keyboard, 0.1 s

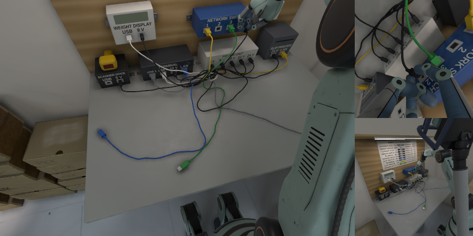R 251 337 625, -20 90 39, -40 -44 80, 18, tips 0 28 101, 12 2 145, -12 -1 144. Base. Head -15 56. Camera 1371, 0 83 56, 100 0 0

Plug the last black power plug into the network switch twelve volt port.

> w1 x15
